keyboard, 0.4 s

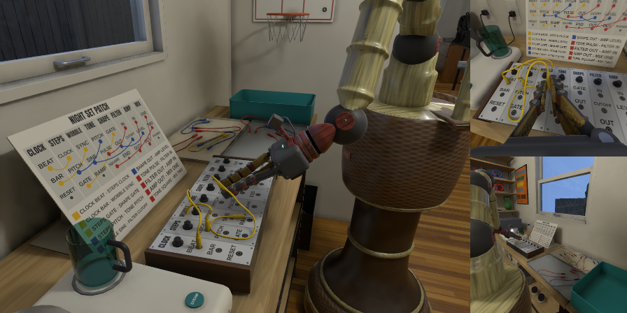R -12 361 606, -83 56 4, 4 -1 100, 8. Base. Camera 1318, 0 42 91, 100 0 0

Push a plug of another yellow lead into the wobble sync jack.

> d12 f1 w10 k1 l20 x8
